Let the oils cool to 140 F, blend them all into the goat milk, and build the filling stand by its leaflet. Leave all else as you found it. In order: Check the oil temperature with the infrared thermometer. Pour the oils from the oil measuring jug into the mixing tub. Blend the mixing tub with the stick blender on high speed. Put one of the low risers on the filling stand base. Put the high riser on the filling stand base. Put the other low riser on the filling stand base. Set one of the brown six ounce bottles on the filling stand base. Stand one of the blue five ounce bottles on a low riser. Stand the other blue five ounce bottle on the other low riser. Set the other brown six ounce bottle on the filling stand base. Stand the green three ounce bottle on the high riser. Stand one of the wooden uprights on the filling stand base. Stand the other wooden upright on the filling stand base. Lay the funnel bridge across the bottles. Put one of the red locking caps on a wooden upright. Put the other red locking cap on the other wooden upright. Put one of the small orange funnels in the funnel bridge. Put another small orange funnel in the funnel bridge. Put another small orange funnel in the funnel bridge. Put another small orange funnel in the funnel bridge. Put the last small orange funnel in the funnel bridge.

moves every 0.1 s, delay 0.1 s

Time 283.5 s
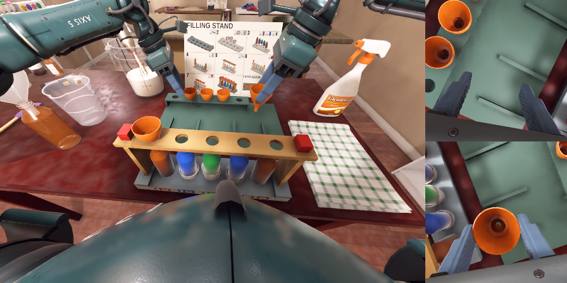C549 R531548332467594509522499598055e610509286 L476563364534594505517499401063e404522306 E505550

R502483445499494500500e517494476 L506523551501494501500
R502485446499494500500e515496478 L505520543501494501500
R502489453499494500500e513497481 L503514531502496500500
R502493462499495500500 L502508520
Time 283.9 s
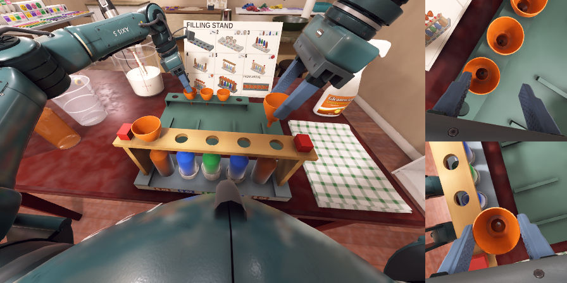C549 R533541309467594505513499599055e617506276 L479572384533594508525499403063e421527314 E505550

R500497474499497500500 L501504510501499500500
R500500485499498500500
R500501493 L500500501
hold
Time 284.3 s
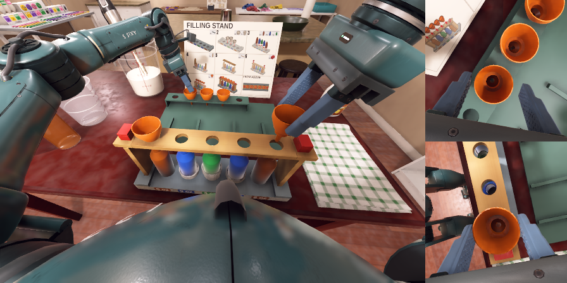C549 R533540299467594503509500600055e620506271 L479574388533594509526500403063e426528316 E505550

hold
hold
R500504500
R500508499
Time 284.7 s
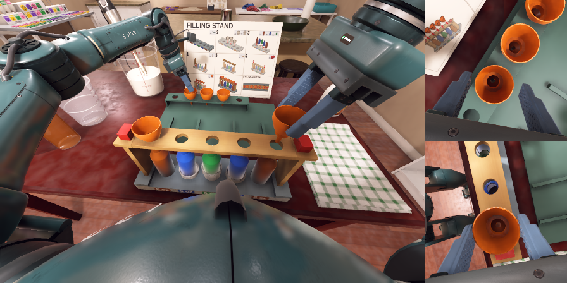C549 R533540298466594503508500600055e620506271 L479574388533594509526500403063e426528316 E505550

R500513499
R500517499
R500518500
R500516500
